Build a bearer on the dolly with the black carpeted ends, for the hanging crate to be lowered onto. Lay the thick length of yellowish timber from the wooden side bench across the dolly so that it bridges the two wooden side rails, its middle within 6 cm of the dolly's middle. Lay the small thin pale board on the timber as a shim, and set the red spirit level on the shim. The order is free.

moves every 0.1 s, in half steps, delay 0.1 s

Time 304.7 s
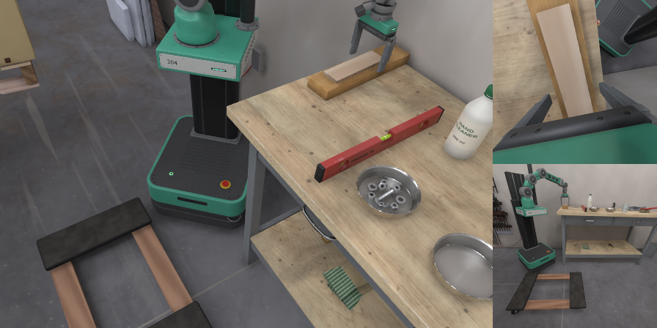C548 R603683532498600498442500582110e517594557

R504524505
R502534503
R499534498498500501500
R499528498500500500460
R500518500500500500460
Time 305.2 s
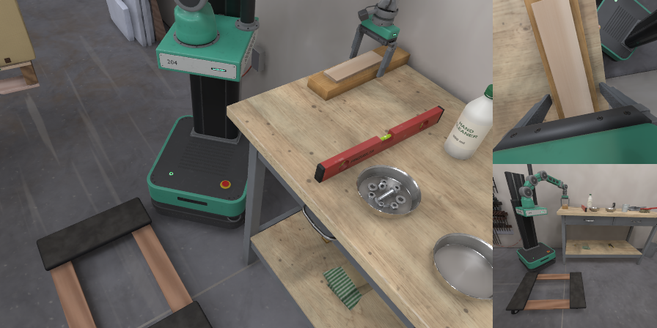C548 R603689533493600495442500582110e521598558

R499508498500500500460
hold
R498500501500500500460
R498500501500500500460
R498500501500500500490
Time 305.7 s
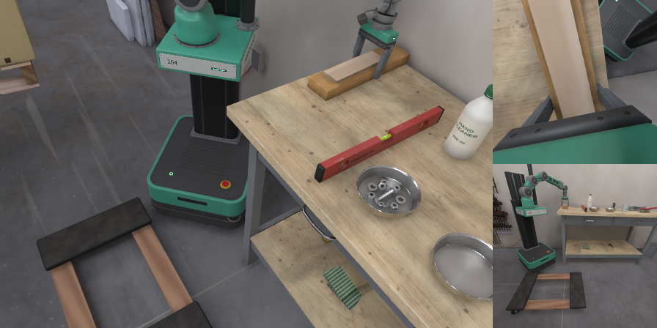C548 R604692532493600495442500581089e522599558

R498500501500500500490
R500500500500500500490
hold
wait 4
R497482500
R489464496
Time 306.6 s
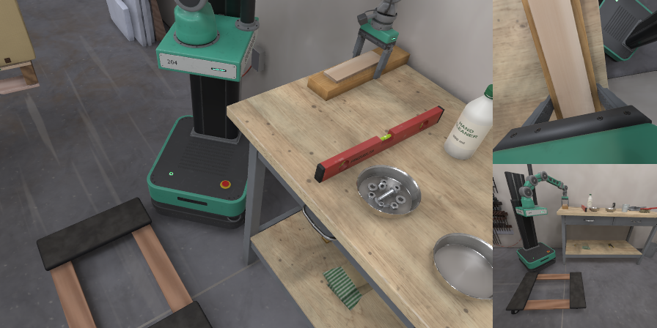C548 R603692532493600495442500581089e522599558

R466438485
R439424476
R415434467
R399454459
R389474456
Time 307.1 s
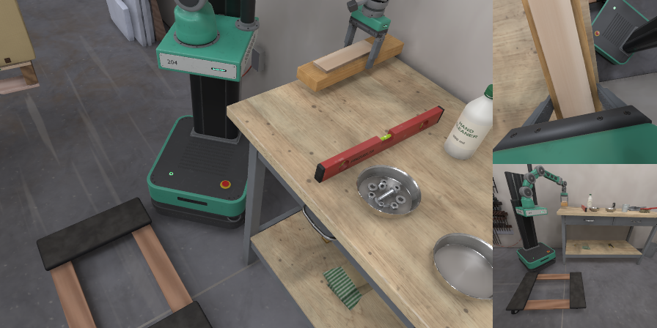C548 R591679527494600495442500581089e511588558

R388482455
R386490453
R386494453
R385498454
R386500456
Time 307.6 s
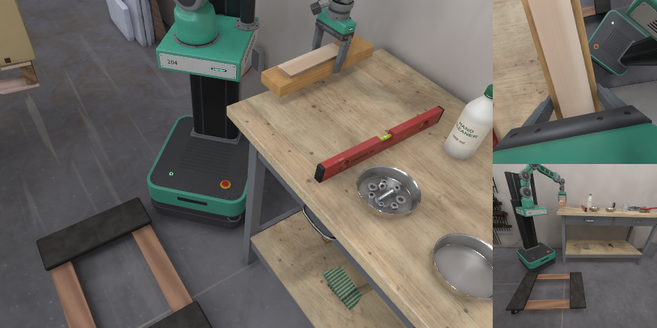C548 R563677516494600496442500581089e491577558

R386502456
R388502455
R385500454
R385498454
R386496456
